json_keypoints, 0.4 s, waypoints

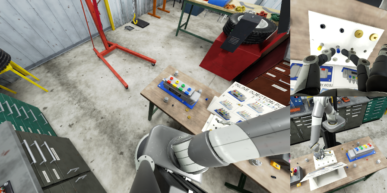R 321 -390 70, 1 7 -100, 20 98 7, 17, tips 0 -22 176, 30 125 157, 0 18 177, -30 124 157. Base. Camera 1 179 820, 46 17 -87, 35 -94 0
{"arm": {"points": [319.4, -398.6, 189.9, 317.4, -408.3, 68.9, 324.9, -372.1, 71.5], "thumb": [0.0, -21.9, 175.7], "index": [30.3, 124.5, 157.2], "middle": [0.0, 18.5, 177.4], "ring": [-30.3, 124.4, 157.3]}, "base": [0.0, 0.0, 0.000]}

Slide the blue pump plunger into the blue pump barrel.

{"arm": {"points": [320.3, -398.1, 187.9, 318.7, -404.0, 67.2, 324.8, -375.9, 69.2], "thumb": [0.0, -18.7, 176.4], "index": [30.3, 124.5, 156.2], "middle": [0.0, 14.6, 178.5], "ring": [-30.3, 123.8, 157.7]}}
